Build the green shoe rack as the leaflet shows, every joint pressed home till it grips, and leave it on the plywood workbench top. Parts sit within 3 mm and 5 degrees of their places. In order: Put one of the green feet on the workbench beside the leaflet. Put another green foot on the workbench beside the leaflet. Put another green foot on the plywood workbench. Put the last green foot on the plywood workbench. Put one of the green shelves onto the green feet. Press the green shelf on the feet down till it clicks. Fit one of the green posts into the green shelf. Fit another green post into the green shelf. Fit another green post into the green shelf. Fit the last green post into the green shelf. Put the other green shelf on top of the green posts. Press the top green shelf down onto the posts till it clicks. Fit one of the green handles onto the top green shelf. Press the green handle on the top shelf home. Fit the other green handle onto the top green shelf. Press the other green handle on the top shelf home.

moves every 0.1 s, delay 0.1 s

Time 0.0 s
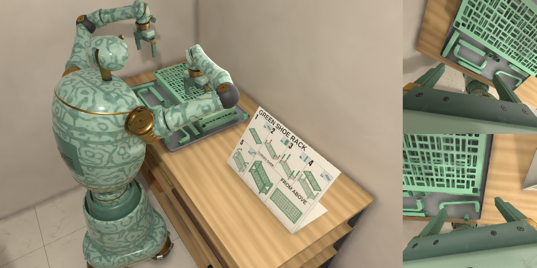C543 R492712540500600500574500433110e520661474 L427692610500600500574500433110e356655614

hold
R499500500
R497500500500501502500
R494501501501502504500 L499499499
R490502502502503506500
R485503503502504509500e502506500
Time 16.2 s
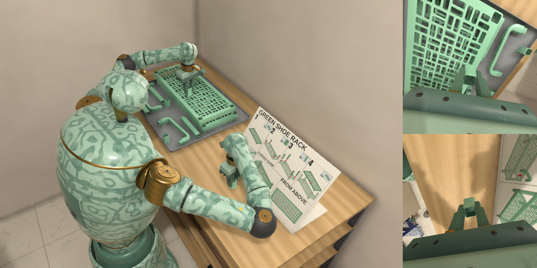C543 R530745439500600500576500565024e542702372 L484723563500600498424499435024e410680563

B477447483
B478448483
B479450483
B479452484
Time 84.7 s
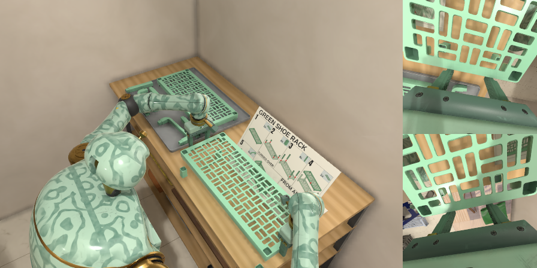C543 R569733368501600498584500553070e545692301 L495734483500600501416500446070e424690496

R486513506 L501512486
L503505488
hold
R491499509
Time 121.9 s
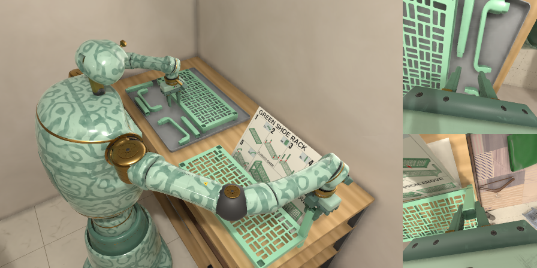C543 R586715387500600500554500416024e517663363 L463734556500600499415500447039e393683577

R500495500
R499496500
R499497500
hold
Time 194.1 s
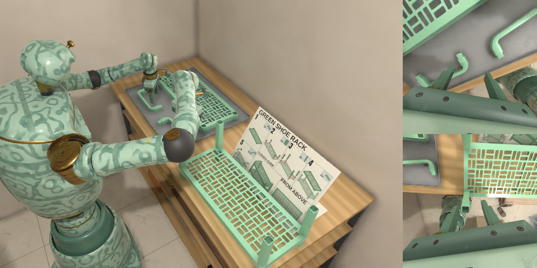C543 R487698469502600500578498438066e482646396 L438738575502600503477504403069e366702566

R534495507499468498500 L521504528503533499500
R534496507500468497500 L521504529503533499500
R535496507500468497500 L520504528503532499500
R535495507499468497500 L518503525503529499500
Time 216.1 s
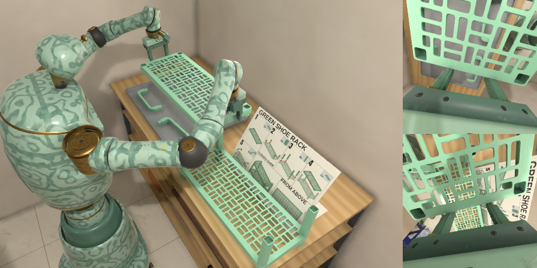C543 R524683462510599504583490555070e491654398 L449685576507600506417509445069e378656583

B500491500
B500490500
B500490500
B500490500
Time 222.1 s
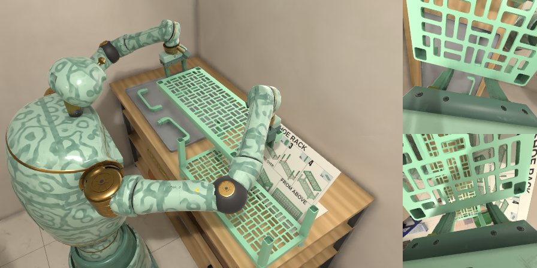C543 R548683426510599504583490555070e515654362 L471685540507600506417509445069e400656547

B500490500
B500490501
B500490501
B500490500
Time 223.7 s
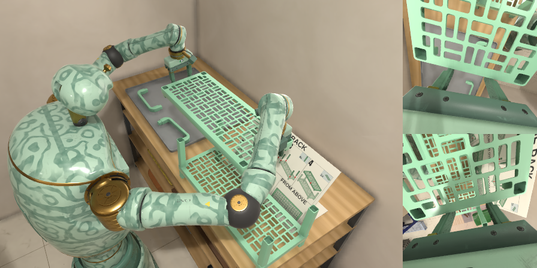C543 R554683417510599504583490555070e521654353 L477685531507600506417509445069e406656537

B500494500
B500492500
B500491500
B500491500
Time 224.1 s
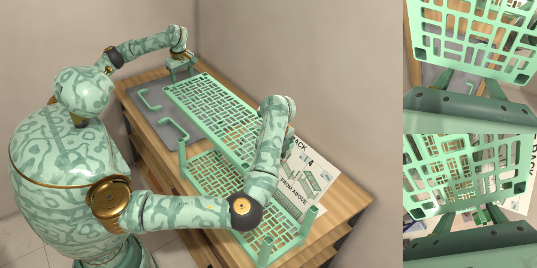C543 R555683415510599504583490555070e522654350 L479685528507600506417509445069e408656534

B500490500
B500490501
B500490501
B500490500
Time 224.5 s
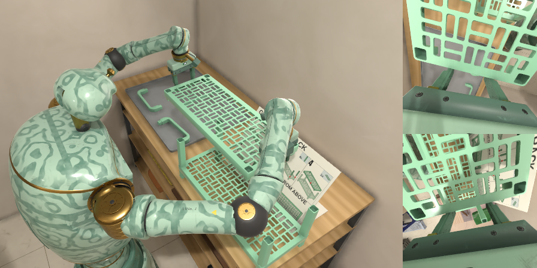C543 R557683411510599504583490555070e525654347 L481685525507600506417509445069e410656531

B500490500
B500491500
B500492500
B500493500
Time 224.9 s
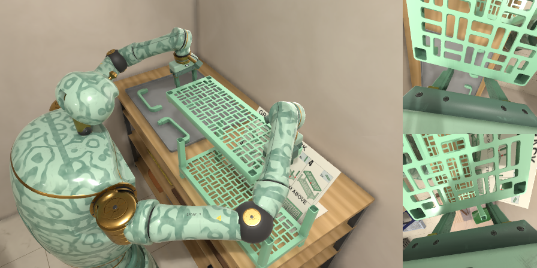C543 R560683408510599504583490555070e527654343 L483685521507600506417509445069e412656527

B500495500
B500497500
B500498500
hold
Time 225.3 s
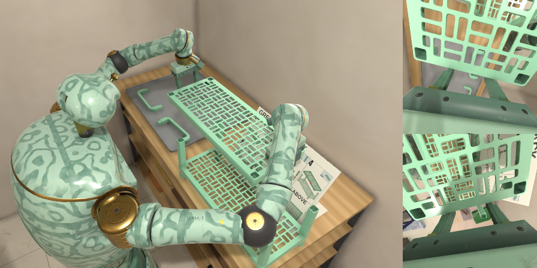C543 R561683406510599504583490555070e528654342 L484685519507600506417509445069e413656526

B500498500
B500497500
B500496500
B500495500
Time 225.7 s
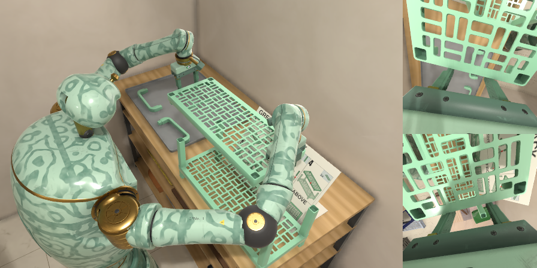C543 R561683405510599504583490555070e529654341 L485685519507600506417509445069e414656525

B500493500
B500492500
B500491500
B500490500
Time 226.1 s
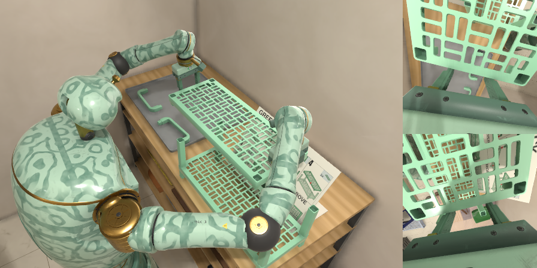C543 R563683403510599504583490555070e530654339 L486685516507600506417509445069e415656522

B500489501
B500489501
B500490500
B500491500
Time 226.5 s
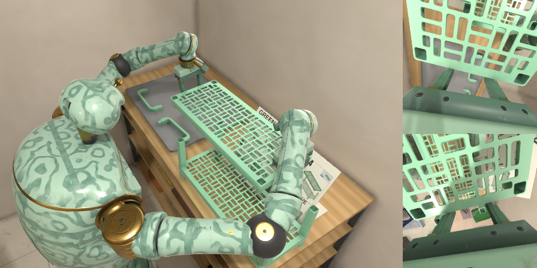C543 R565683399510599504583490555070e533654335 L489685513507600506417509445069e417656519

B500491500
B501491500
B501492500
B500494500
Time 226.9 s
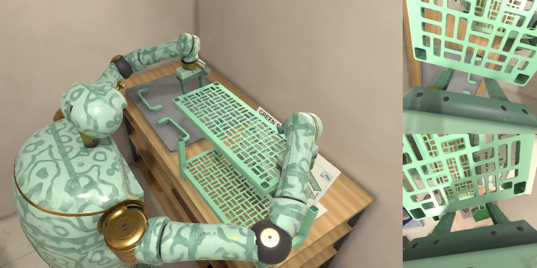C543 R567683396510599504583490555070e535654332 L491684509507600506417509445069e420656515

B500495500
B500496500
hold
hold
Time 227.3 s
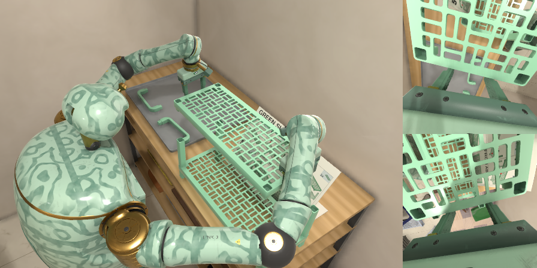C543 R569683394510599504583490555070e536654330 L492684507507600506417509445069e421656514

B500498500
B500495500
B500492500
B500489500
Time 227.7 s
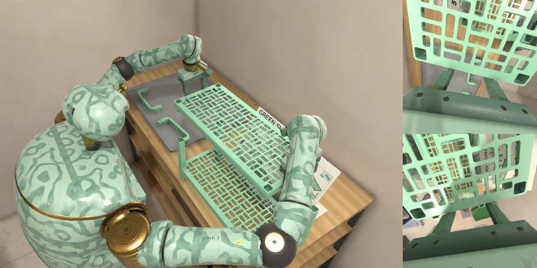C543 R569683393510599504583490555070e537654329 L492685507507600506417509445069e421656513

B500487501
B500486501
B500485500
B500484500
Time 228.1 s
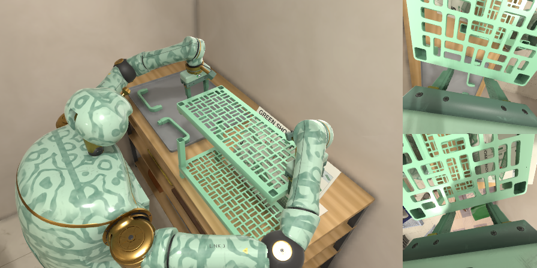C543 R572683389510599504583490556070e540654325 L495685502507600506417509445069e424656508

B500483500
B500484500
B500485500
B500486500
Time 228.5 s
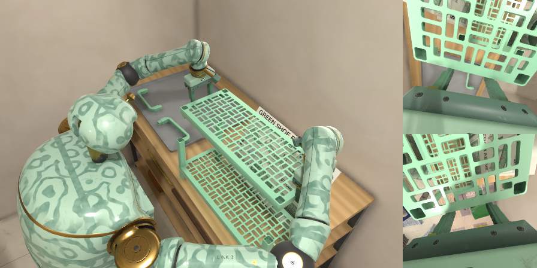C543 R576683383510599504583490556070e543654319 L499684496507600506417509445069e428656502

B500488501
B500490500
B500493500
B500496500
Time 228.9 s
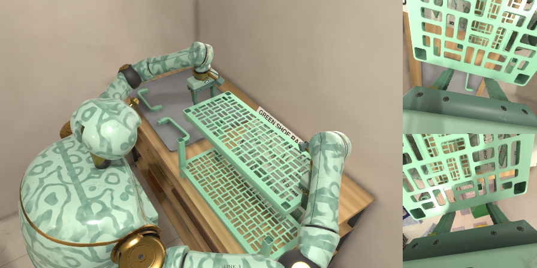C543 R579683379510599504582490556070e546654314 L502685492507600506417509445069e431656498

hold
hold
hold
R489501508 L504500486
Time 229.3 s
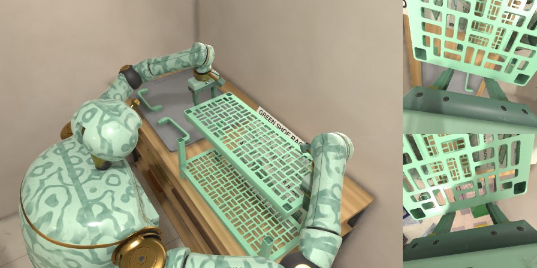C543 R579683378510599504582490556070e547654314 L502685491507600506417509445069e431656497

R488504505 L501503485
R485507502 L498507483
R483510499501501502500 L495511481
R480514495 L492515478497500499500
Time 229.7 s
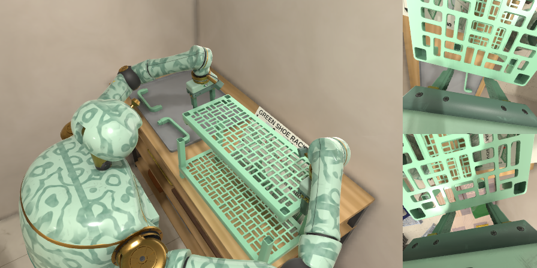C543 R577686376510599504583490555070e547656311 L501687489507600506417509445069e430657498

R478517494501501503500 L490516476
R479516495 L491515477498500500500
R480513497 L494513479
R484509500 L497510482
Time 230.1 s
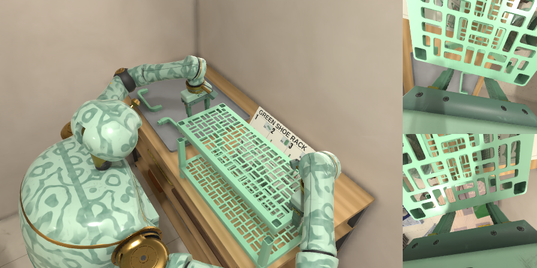C543 R572693370509600503583491555070e545659303 L495694484506600506417509445069e425661499

R487506503 L499505485
R489503506 L501502488
L503500489
hold
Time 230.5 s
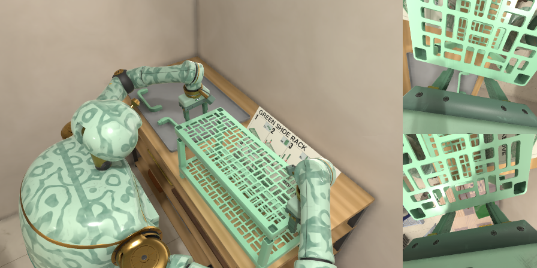C543 R570695368509600503583491555070e545661300 L493697482506600506417508445069e423663500

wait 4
R492500509 L504500490
R492502509 L504502491
R492504509 L504504491
R492505509 L505504491
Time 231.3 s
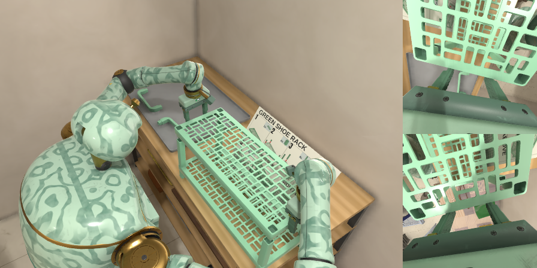C543 R570696368509600503583491555070e545661300 L493697482506600506417508445069e423663500

R492505509 L505504491
R492505510 L505504491
R492505510502501502500 L504504492
R491505510 L504504492
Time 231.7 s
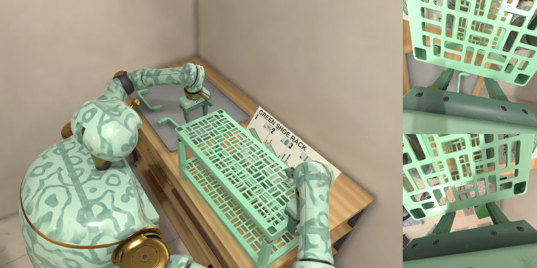C543 R570698369509600503583491555070e545663300 L494700483506600506417508445069e423665500

R492505509 L505504491
R492504509 L505504490
R492504509 L504504490
R492504509 L504504490
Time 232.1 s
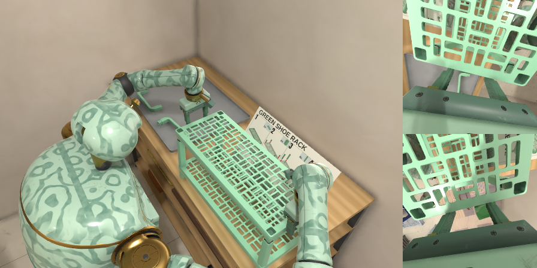C543 R570701369509600503583491555070e545664300 L494702483506600506417508445069e423666500

R492504508 L504504490
R492504508 L505504489
R492505508 L504504489
R492505509 L504504490
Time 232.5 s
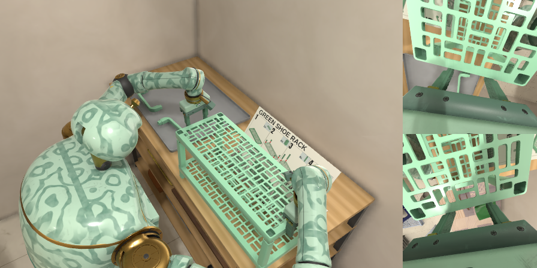C543 R570703369509600503583491555070e545665300 L494704483506600506417508445069e423668500

R492504509 L504504490
R492503509 L505503490
hold
hold
